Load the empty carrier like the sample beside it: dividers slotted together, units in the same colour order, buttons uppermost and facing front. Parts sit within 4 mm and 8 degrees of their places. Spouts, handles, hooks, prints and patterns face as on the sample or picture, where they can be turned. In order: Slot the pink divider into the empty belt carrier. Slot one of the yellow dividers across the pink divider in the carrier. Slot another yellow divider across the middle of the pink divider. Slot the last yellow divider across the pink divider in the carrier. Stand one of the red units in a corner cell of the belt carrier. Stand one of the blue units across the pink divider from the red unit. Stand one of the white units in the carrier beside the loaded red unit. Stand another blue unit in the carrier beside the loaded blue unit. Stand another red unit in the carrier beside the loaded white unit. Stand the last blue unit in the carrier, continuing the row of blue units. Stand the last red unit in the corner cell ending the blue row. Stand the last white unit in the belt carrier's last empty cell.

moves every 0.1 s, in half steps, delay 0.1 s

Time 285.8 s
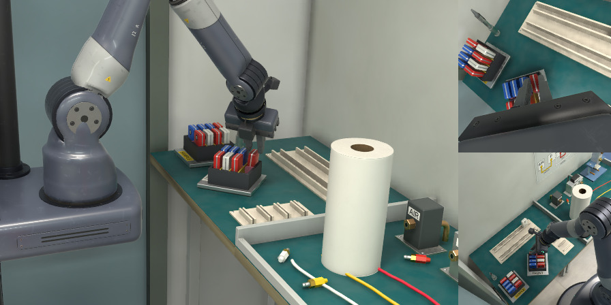C520 R523642664513584553594506467023e469525616

R586490487496466498500
R597502485496456498500
R596506484496450496500
R597506482499448496500
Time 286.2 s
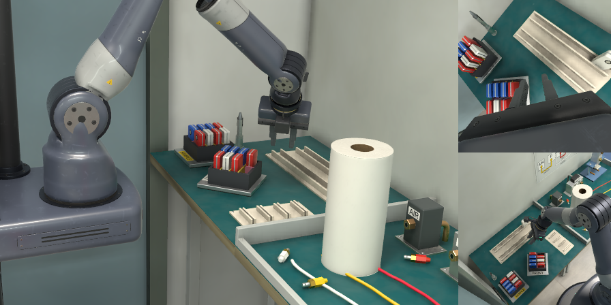C520 R541641662500585552600504493031e484534616

R597506482502448496500
R599506481504448496500
R596506484506452497500
R589504485504466499500
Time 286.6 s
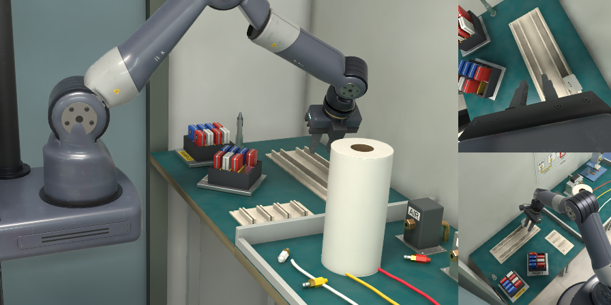C520 R565643657480585549593502536031e503554615

R576502488504482499500
R556500493503492497500
R536500495
R517498498
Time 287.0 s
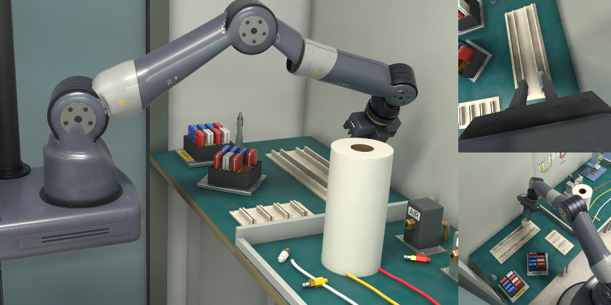C520 R577644655476584548590500544031e512568615

hold
hold
hold
hold
R497508503500500500496
